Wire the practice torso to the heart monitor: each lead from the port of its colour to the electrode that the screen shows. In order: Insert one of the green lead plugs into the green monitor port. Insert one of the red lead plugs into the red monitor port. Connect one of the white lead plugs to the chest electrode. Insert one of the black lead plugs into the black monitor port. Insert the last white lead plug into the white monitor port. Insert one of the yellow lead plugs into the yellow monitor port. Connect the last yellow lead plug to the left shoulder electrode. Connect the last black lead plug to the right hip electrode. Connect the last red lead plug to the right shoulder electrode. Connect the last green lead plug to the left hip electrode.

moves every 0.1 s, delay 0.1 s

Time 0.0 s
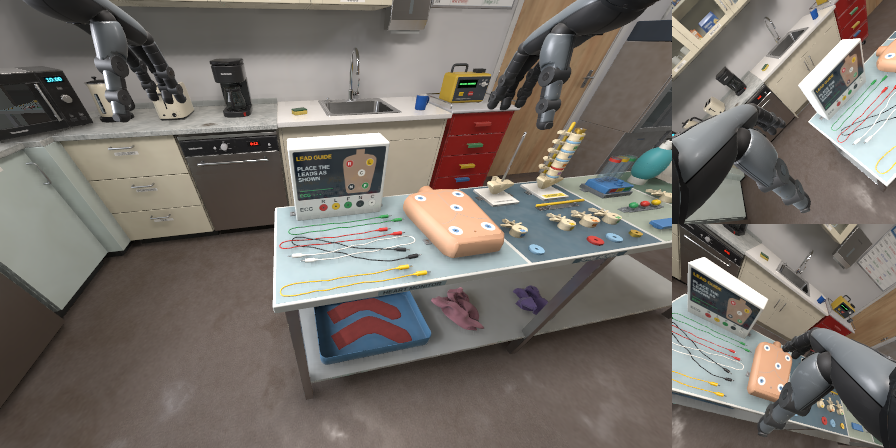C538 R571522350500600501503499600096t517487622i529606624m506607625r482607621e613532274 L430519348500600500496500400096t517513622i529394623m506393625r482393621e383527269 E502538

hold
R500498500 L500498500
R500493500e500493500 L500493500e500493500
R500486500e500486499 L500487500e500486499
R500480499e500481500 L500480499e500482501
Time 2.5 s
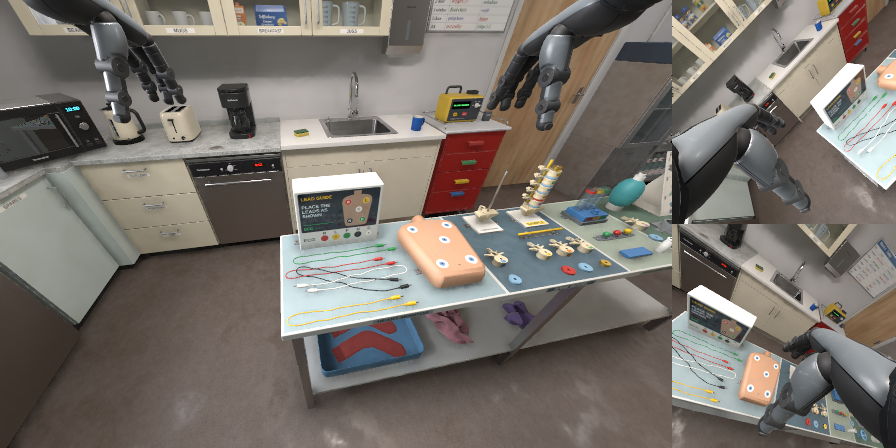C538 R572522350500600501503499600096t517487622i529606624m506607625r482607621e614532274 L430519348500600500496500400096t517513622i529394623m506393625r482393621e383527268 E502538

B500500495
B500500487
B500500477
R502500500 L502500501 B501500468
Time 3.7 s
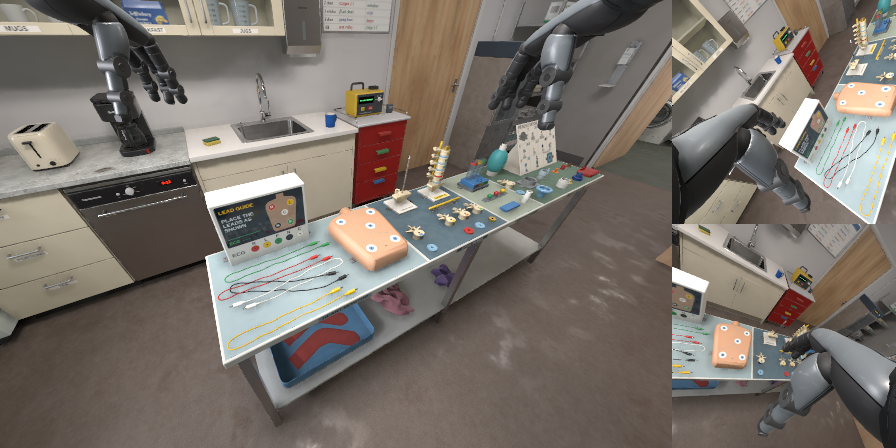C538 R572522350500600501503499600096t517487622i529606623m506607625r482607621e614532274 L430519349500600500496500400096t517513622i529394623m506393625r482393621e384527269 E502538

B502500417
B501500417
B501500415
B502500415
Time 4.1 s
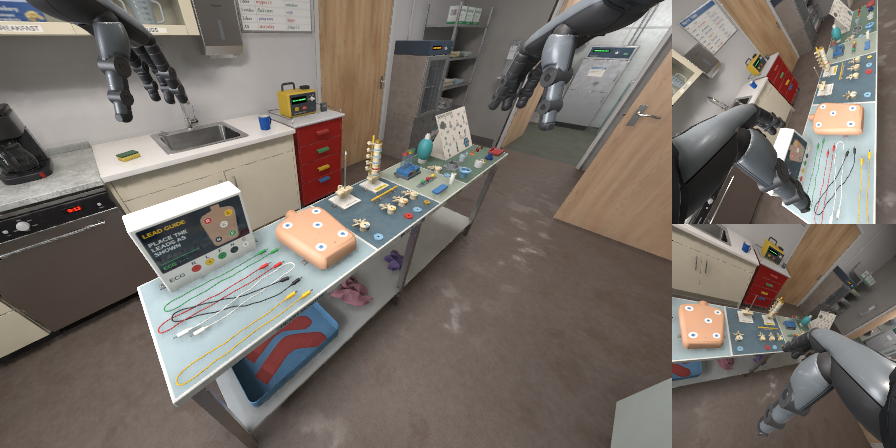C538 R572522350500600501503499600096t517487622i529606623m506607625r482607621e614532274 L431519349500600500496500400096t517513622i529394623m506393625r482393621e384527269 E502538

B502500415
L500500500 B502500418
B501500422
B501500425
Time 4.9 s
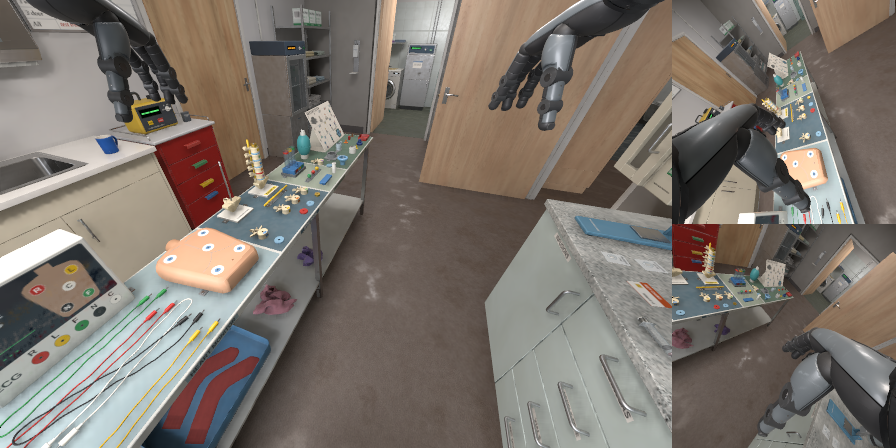C538 R572522350500600501503499600096t517487622i529606623m506607625r482607621e612532276 L431519349500600500496500400096t517513622i529394623m506393625r482393621e382527267 E502538

L498500500 B501500456
B501500464
R498499499 B500500472
L499500499 B500500480
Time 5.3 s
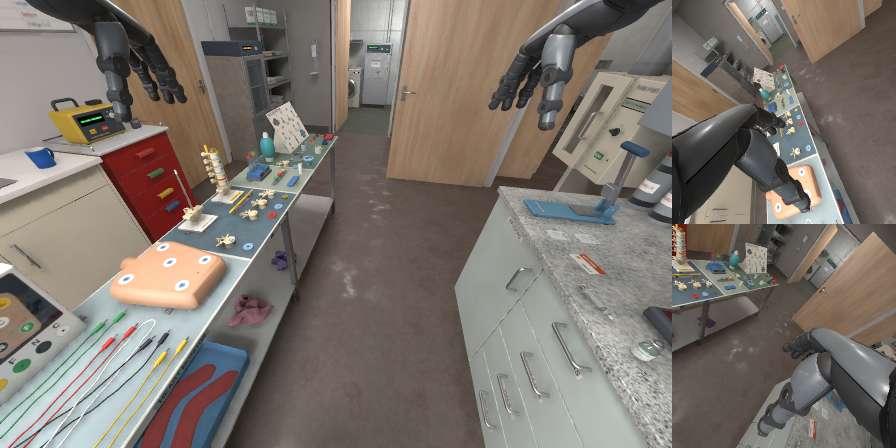C538 R572522350500600501503499600096t517487622i529606623m506607625r482607621e613532275 L430519349500600500496500400096t517513622i529394623m506393625r482393621e383527268 E502538

L498500499 B500500489
R498500501 B502500498
B508500511
B517500526
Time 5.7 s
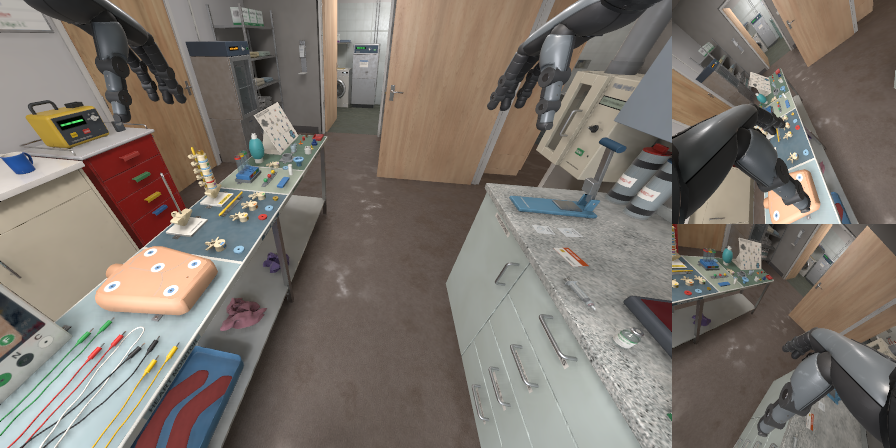C538 R571522350500600501503499600096t517487622i529606623m506607625r482607621e614532274 L430519349500600500496500400096t517513622i529394623m506393625r482393621e383527269 E502538

L498502503 B527501543
R497502506 L497503505 B536502555
L496503505 B542503564
B547503568
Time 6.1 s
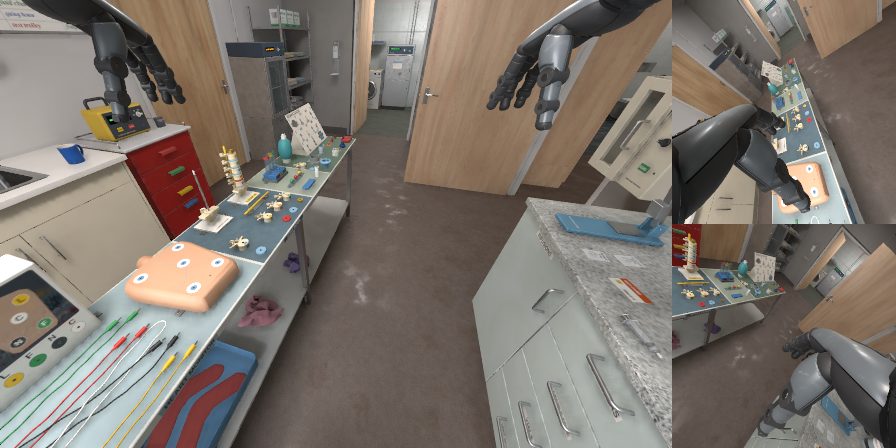C538 R571522350500600501503499600096t517487622i529606623m506607625r482607621e614532270 L430519348499600501497501400096t517513622i529394623m506393625r482393621e384528270 E502538

B549503570
L499499498 B549503571
R499499499 B546503568
B542503562
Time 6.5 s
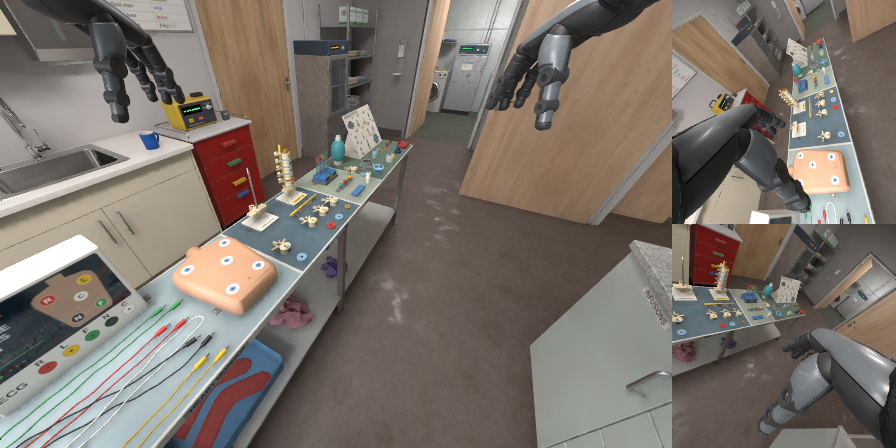C538 R571522350500600500503500600096t517487622i529606623m506607625r482607621e614532269 L430519348500600500496500400096t517513622i529394623m506393625r482393621e384527269 E502538

B536502552
R500499498 B527501539
B518501525
L504497495 B508501512
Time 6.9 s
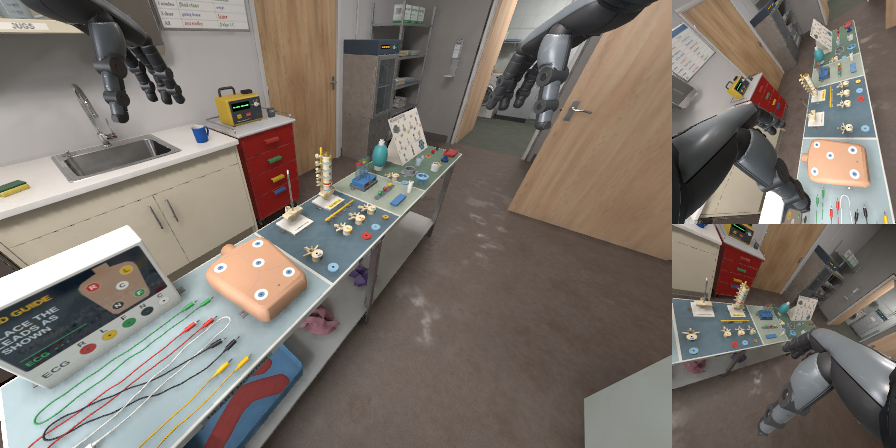C538 R571522350500600500503500600096t517487622i529606623m506607625r482607621e614532271 L430520348500600500496500400096t517513622i529394623m506393625r482393621e384527267 E502538

R504498494 B501501506
L503498496 B499501509
B500501520
L498501501 B500501530
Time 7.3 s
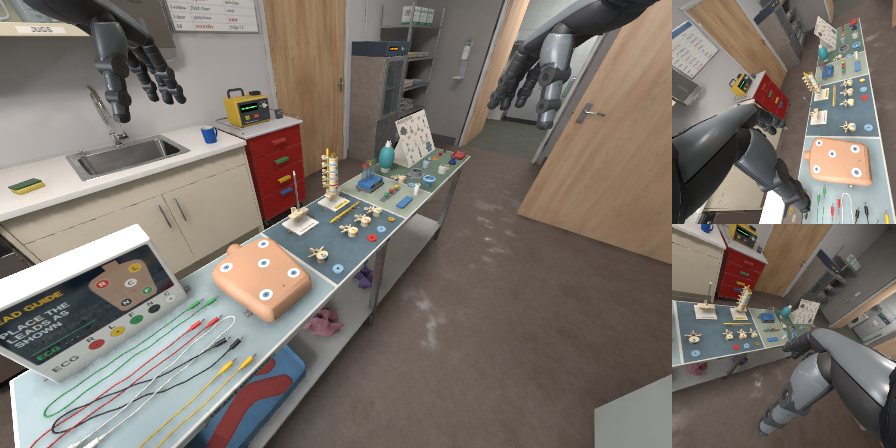C538 R572522350500600501503499600096t517487622i529606623m506607625r482607621e613532274 L430519348499600500496500400096t517513622i529394623m506393625r482393621e383528270 E502538

R496501504 L496502503 B500501538
B500501545
R498499499 L498499498 B500501552
B500501557
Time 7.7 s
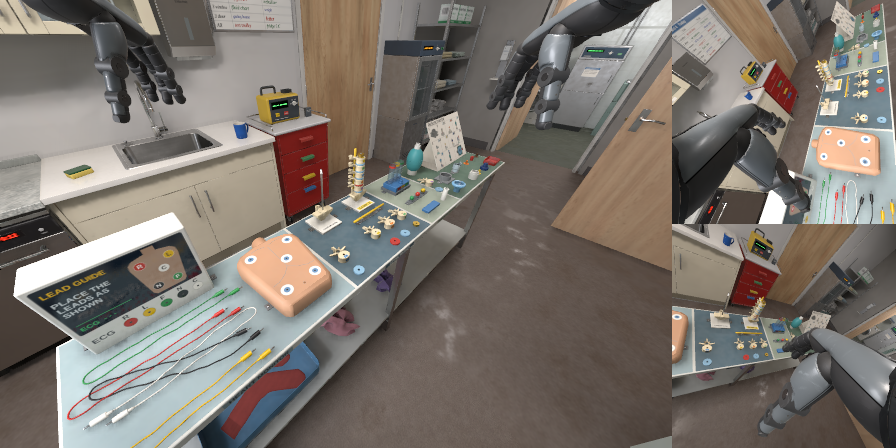C538 R571522350500600501503499600096t517487622i529606623m506607625r482607621e615532272 L430519348500600500496500400096t517513622i529394623m506393625r482393621e385527270 E502538

B500501562
B500501567
B500501573
B499501577
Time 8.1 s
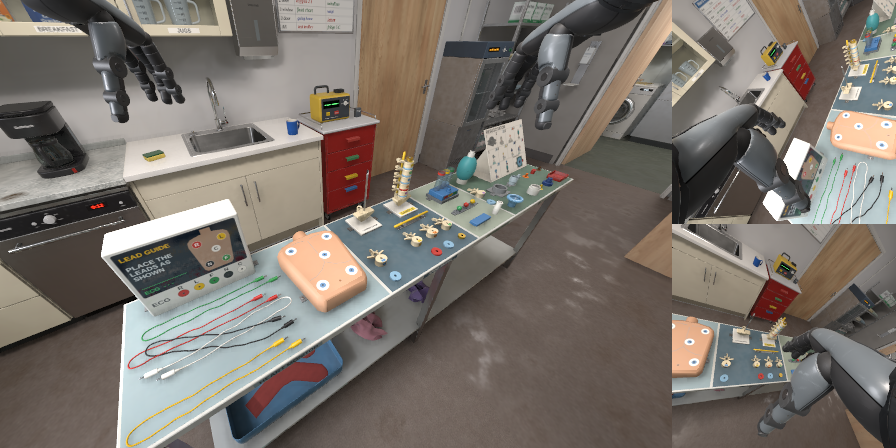C538 R571522350500600501503499600096t517487622i529606623m506607625r482607621e615532271 L430519348500600500496500400096t517513622i529394623m506393625r482393621e384527271 E502538

L498500499 B499501580
R499499498 B499501583
B500501586
R499500500 B500501585
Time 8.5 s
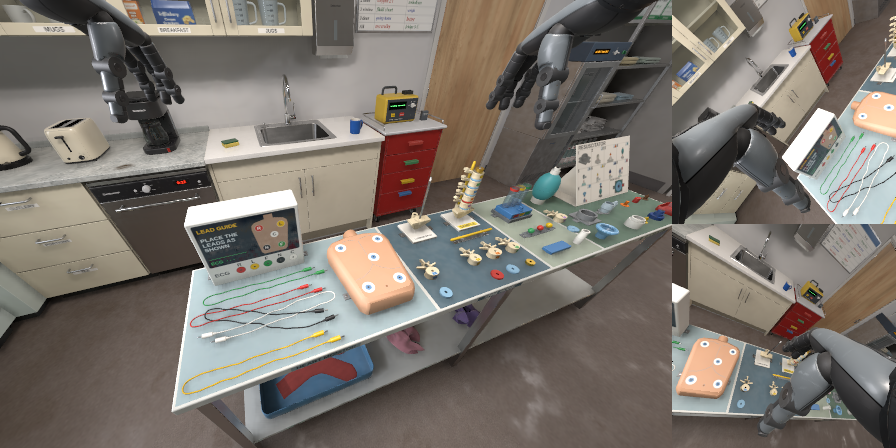C538 R571522350500600501503499600096t517487622i529606623m506607625r482607621e615532271 L429519348500600500496500400096t517513622i529394623m506393625r482393621e385528272 E502538

B499501585
B499501584
B499501583
B499501579
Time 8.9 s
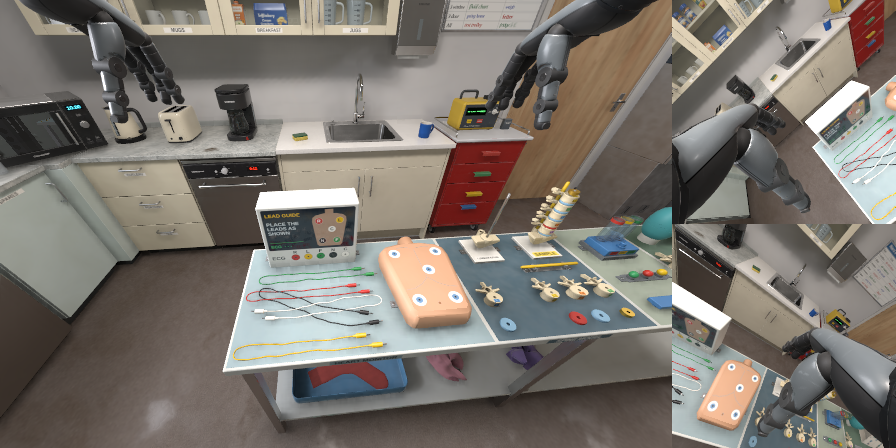C538 R571522350500600501503499600096t517487622i529606623m506607625r482607621e615532271 L429519348500600500496500400096t517513622i529394623m506393625r482393621e385527271 E502538

B499501575
B499501570
B499501565
L502500500 B499501560
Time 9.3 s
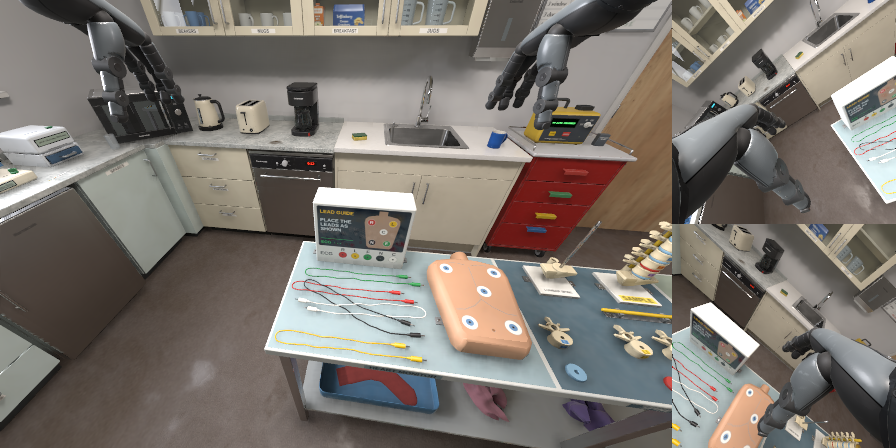C538 R571522350500600501503499600096t517487622i529606623m506607625r482607621e615532272 L429519348500600500496500400096t517513622i529394623m506393625r482393621e385527271 E502538

R501500499 B499501554
R501500499 B499501546
L501499500 B499501539
R502500499 B499501532
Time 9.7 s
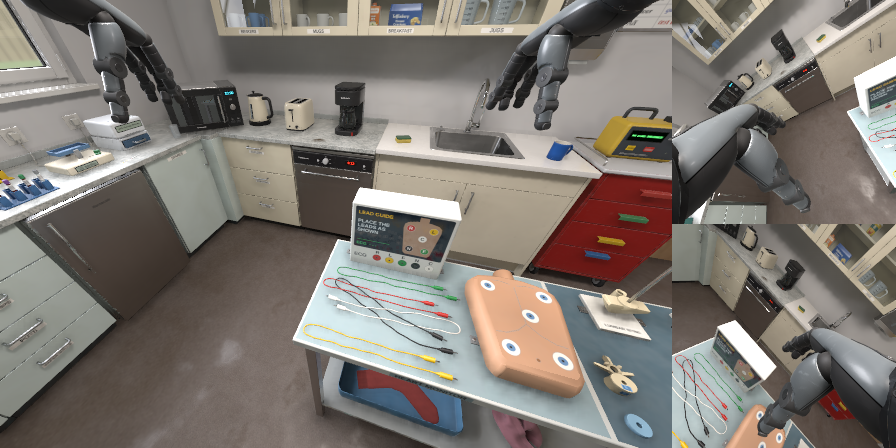C538 R571522350500600501503499600096t517487622i529606623m506607625r482607621e614532273 L430519348500600500496500400096t517513622i529394623m506393625r482393621e384528270 E502538

B500501523
B500501515
R502500500 L502500501
hold
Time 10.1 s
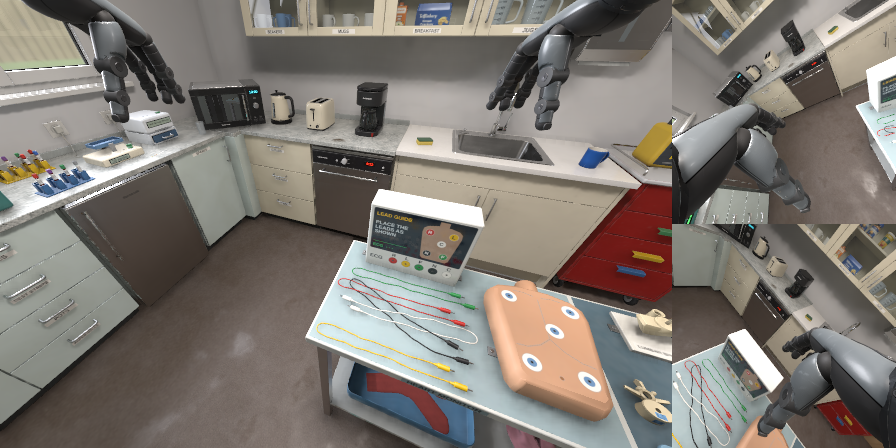C538 R571522350500600501503499600096t517487622i529606623m506607625r482607621e614532274 L430519348500600500496500400096t517513622i529394623m506393625r482393621e384528269 E502538

hold
hold
hold
hold
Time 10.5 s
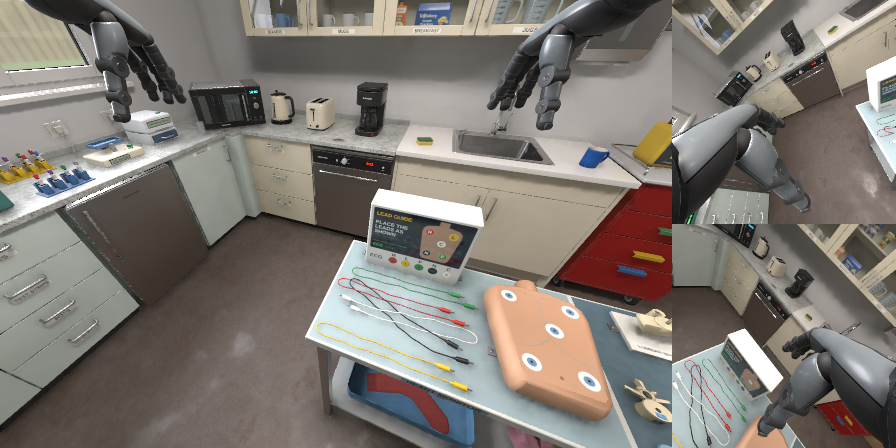C538 R572522350500600501503499600096t517487622i529606623m506607625r482607621e613532274 L430519349500600500496500400096t517513622i529394623m506393625r482393621e383528269 E502538

B500500500 E499500
E486503
E459510
E425519
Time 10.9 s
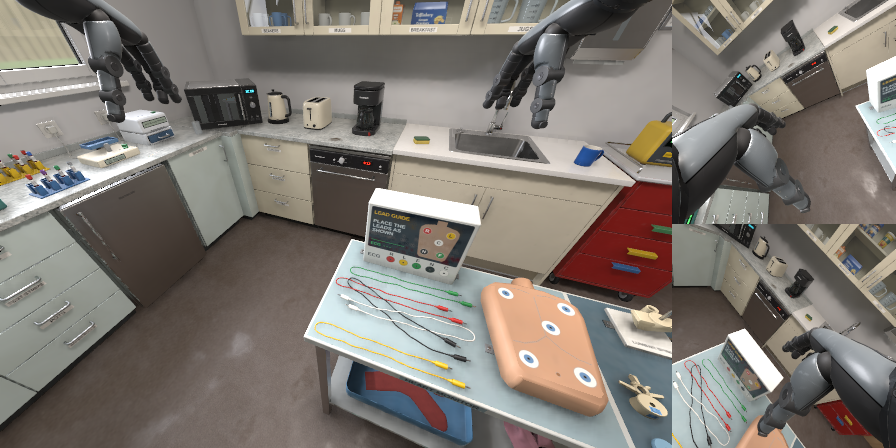C539 R568522352500600501501499600096t517487622i529606623m506607625r482607621e612532278 L427519347500600500499500400096t517513622i529394623m506393625r482393621e382527266 E500539

E398526
E387528
E395526
E421519
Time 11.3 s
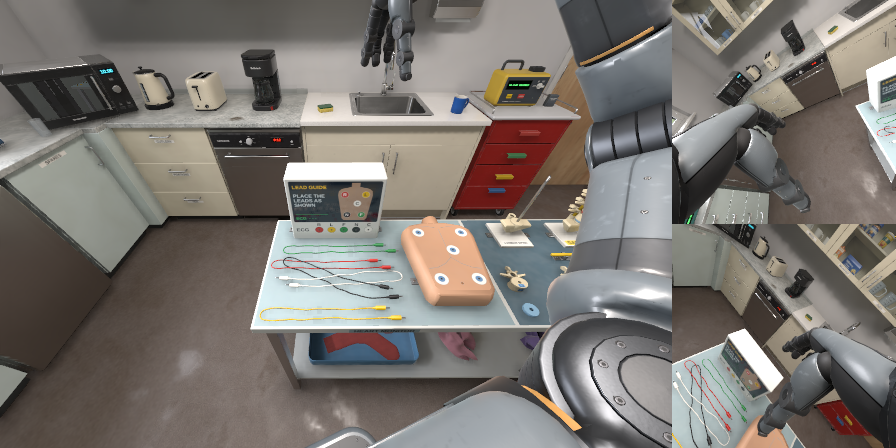C545 R513520370500600501460499592096t517487622i529606623m506607625r482607621e583530320 L385517308500600500540500408096t517513622i529394623m506393625r482393621e378525216 E476544

hold
hold
hold
hold
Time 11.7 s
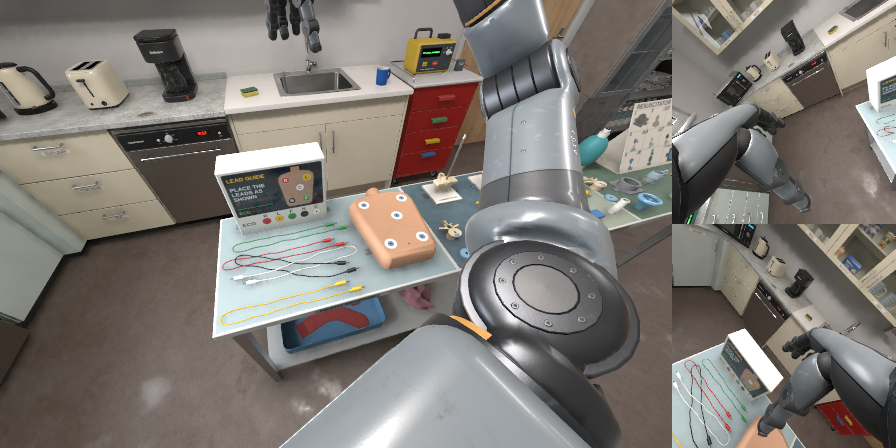C547 R483519370500600501442499581096t517487622i529606623m506607625r482607621e562529336 L372516283500600500558500419096t517513622i529394623m506393625r482393621e383524192 E464547

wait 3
Rm500499500
Rm500488501r501494501
Rm500457489r503467498
Ri500499500m500442465r505439475
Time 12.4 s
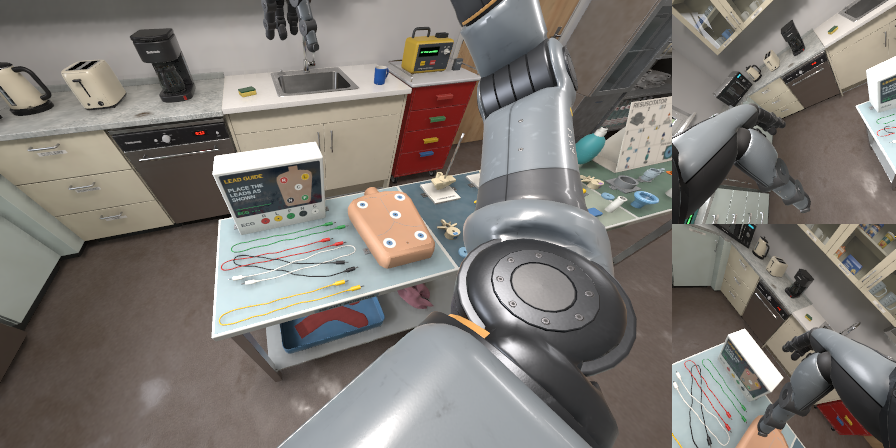C548 R483519370500600501442499581096t517487622i529606623m506598625r482602622e562529336 L371516283500600500558500419096t517513622i529394623m506393625r482393621e383524191 E464547

Rm500457456r504446454
Rm500481467r502472452
Rr500493471
Rm500498493r500499489
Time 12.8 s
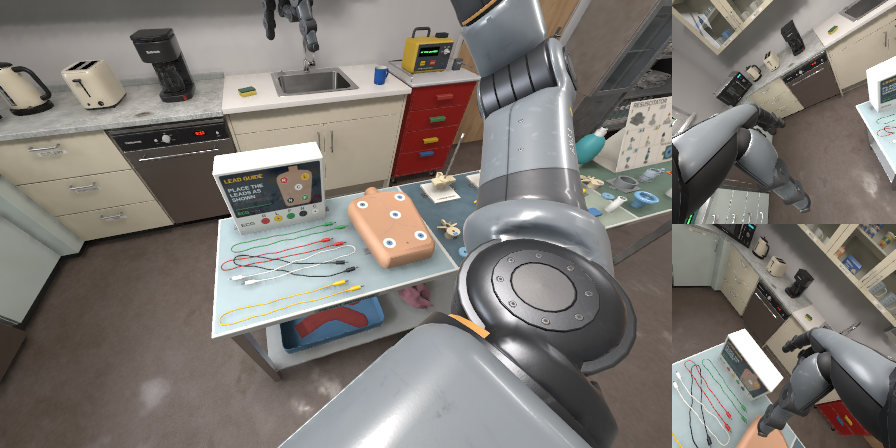C547 R483519370500600501442499581071t517487622i529605624m506544581r487541574e562529336 L371516283500600500558500419096t517513622i529394623m506393625r482393621e383524191 E464547

Rm500500495r500500496
hold
R498501500500500501500m500500499
R494502499499501504500
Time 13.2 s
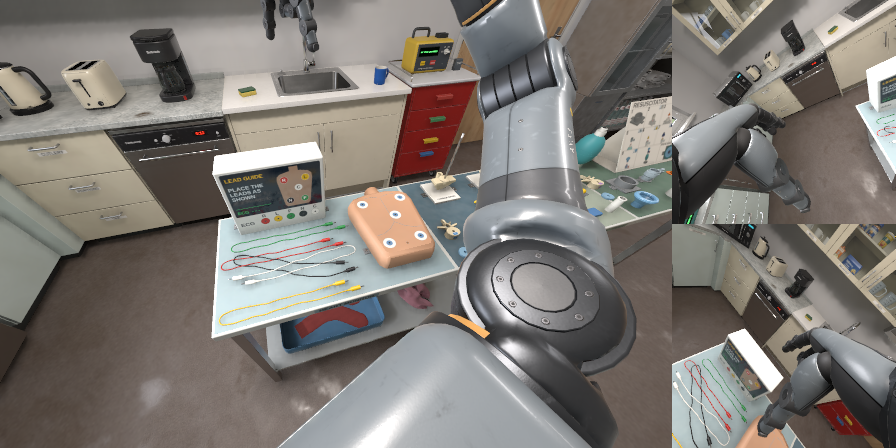C548 R483519370499600501442499581071t517487622i529605624m506544575r487540567e562529336 L371516283500600500558500419096t517513622i529394623m506393625r482393621e383524191 E464547

R488504499497502507500
R483506499496503509500
R479507497495504512500e501505501
R475508495493505515500e502507501
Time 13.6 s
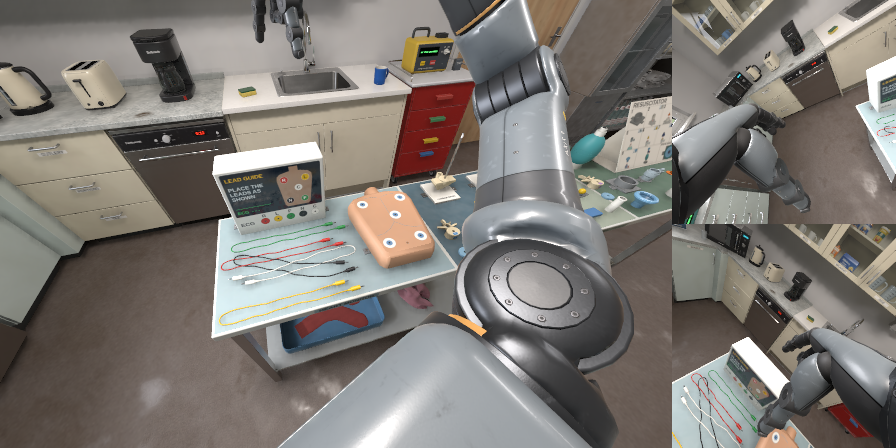C548 R476521370489599496445497583070t517487622i529605624m506544575r487540567e562531337 L371516283500600500558500419096t517513622i529394623m506393625r482393621e383524191 E464547

R472508494490506518500e502510502
R469508492488507520500e502512502
R466508490484508523500e502513502
R465507488480509525500e502515502
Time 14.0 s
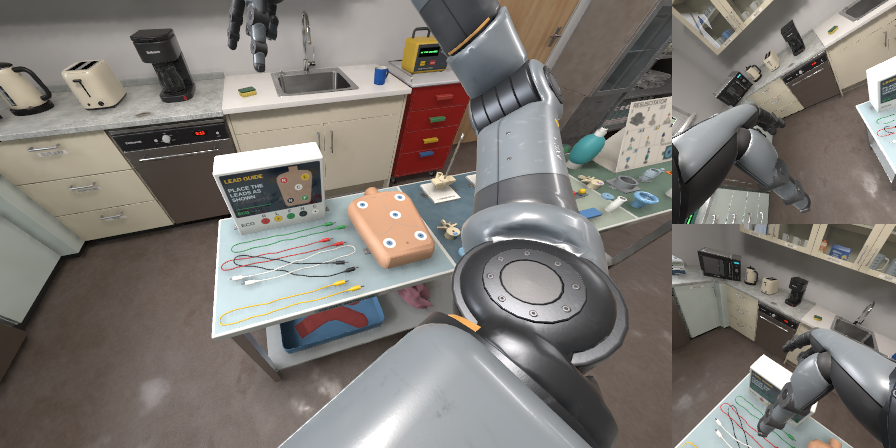C547 R461524366457588481455497589070t517487622i529605624m506544575r487540567e562536338 L371516283500600500558500419096t517513622i529394623m506393625r482393621e383524191 E464547

R466504487477509526500e502516502
R467502485473509527500e504517501
R470499485468510529500e506519500
R474497486463510529500e505521500
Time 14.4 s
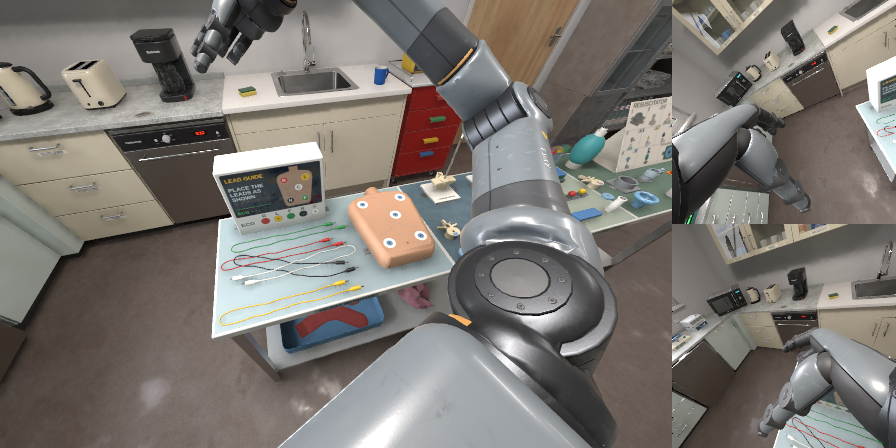C548 R447524360428559463464514592070t517487622i529605624m506544575r487540567e563541338 L371516283500600500558500419096t517513622i529394623m506393625r482393621e383524191 E464547

R478495488458510529500e505523500
R483494491454510529500e506522499
R488497496450509529500e507523497
R492505503445508529500e507526496
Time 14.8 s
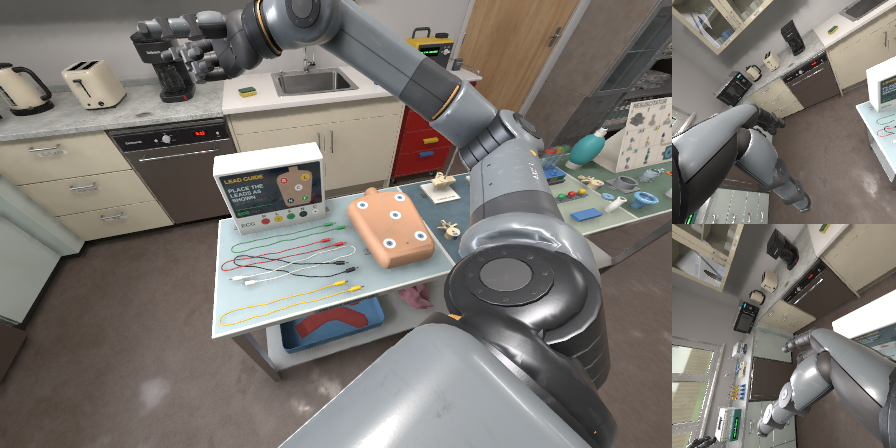C548 R437520355409496458462554575070t517487622i529605624m506544575r487540567e565550338 L371516283500600500558500419096t517513622i529394623m506393625r482393621e383524191 E464547

R497515511440508528500e508531494
R503529518438509527500e511533491
R509542524437510526500e512532489
R515552528437511525500
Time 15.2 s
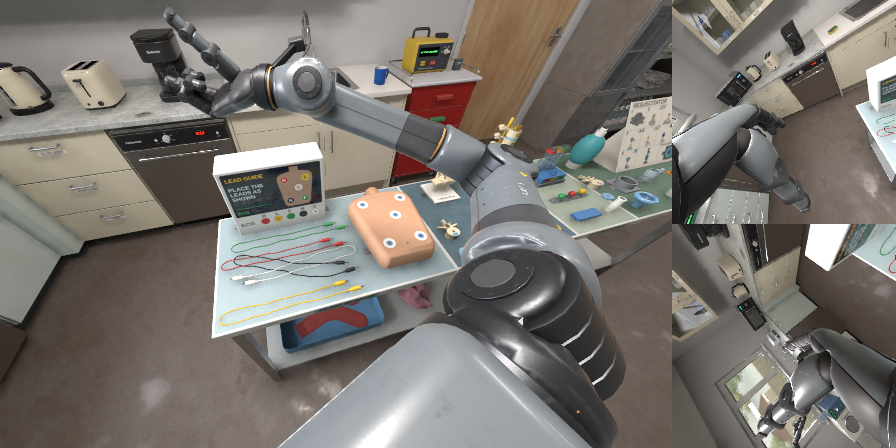C548 R437527362421438502440577519070t517487622i529605624m506544575r487540567e569563335 L371516283500600500558500419096t517513622i529394623m506393625r482393621e383524191 E464547

R521560529438513525500
R526568527440516524500e513529483
R532575524442518524500e515525481
R536578518446520523500e515521481
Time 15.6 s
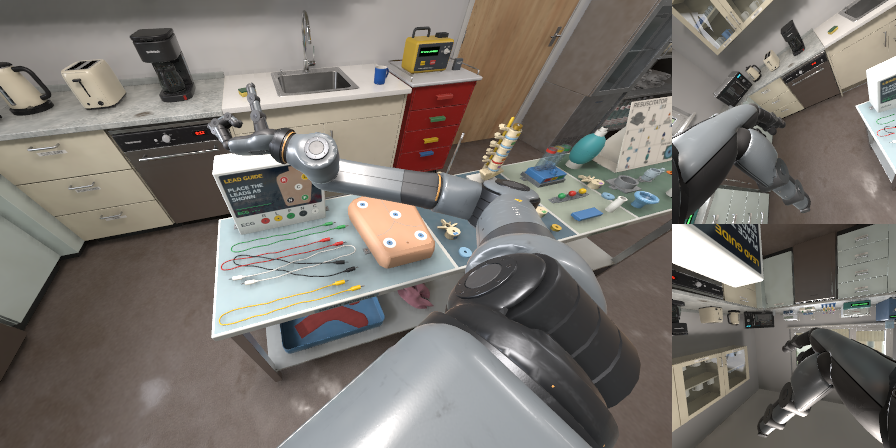C548 R448554376452449572414545474070t517487622i529605624m506544575r487540567e575576329 L371516283500600500558500419096t517513622i529394623m506393625r482393621e383524191 E464547

R539579510450522522500e514521480
R541578503454523520500e512519480
R542575496459524518500e513517480
R542570490464525516500e512515480
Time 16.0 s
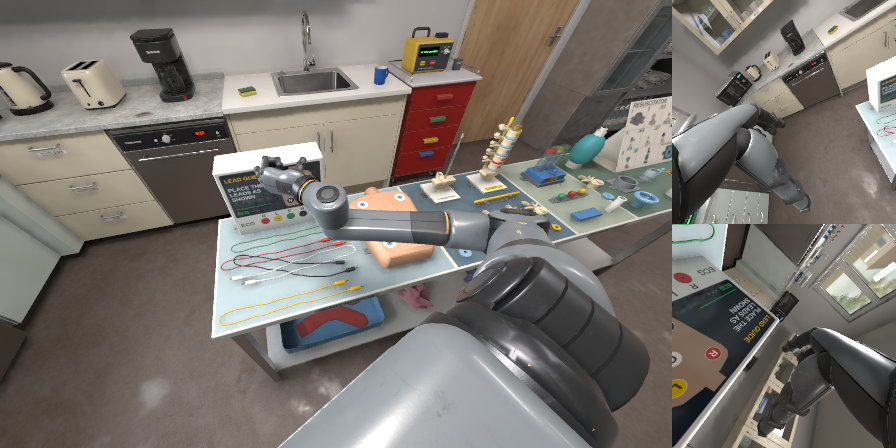C548 R466590381489506599401498489070t517487622i529605624m506544575r487540567e581585320 L371516283500600500558500419096t517513622i529394623m506393625r482393621e383524191 E464547

R540561486469524514500e510513481
R537554484473523512500e509510483
R533545483477522509500e507509486
R529537483481520507500e505507488
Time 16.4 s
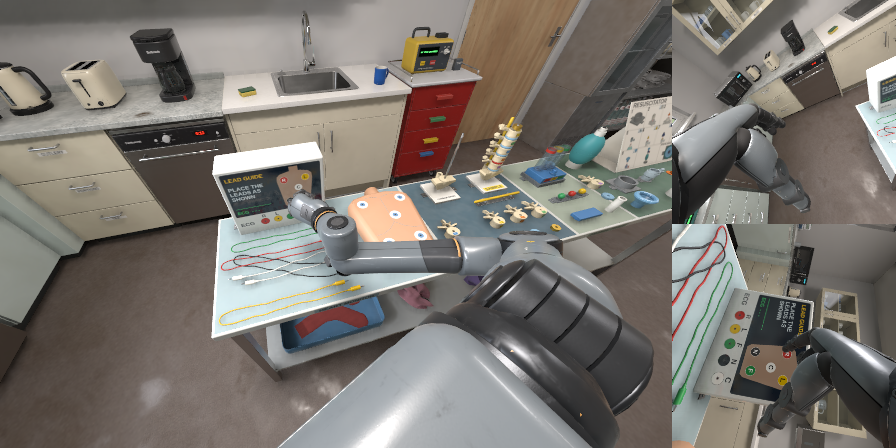C547 R484618374517549586406482529070t517487622i529605624m506544575r487540567e586590312 L371516283500600500558500419096t517513622i529394623m506393625r482393621e383524191 E464547

R524529485486516506500e504506490
R519523487489513504500e504505492
R514515490492509502500e502504494
R508508494496506501500e501502497
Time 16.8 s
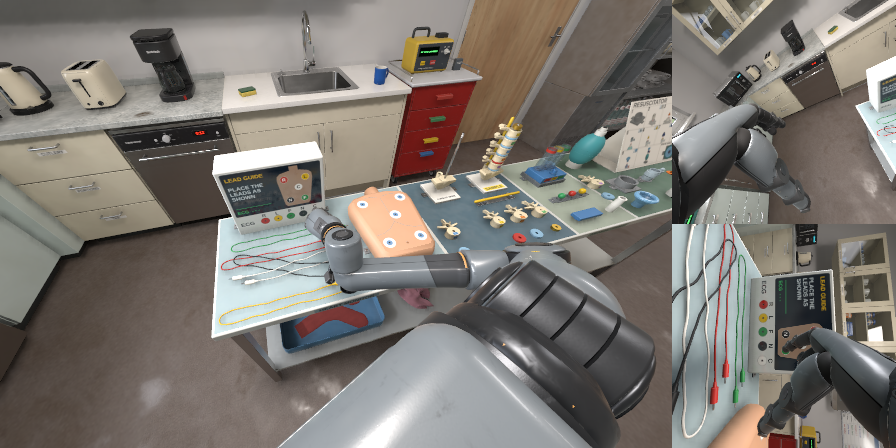C547 R495631367530568567417483554070t517487622i529605624m506544575r487540567e589593306 L371516283500600500558500419096t517513622i529394623m506393625r482393621e383524191 E464547

R503503498
R500501500
R499500500499500500500
hold
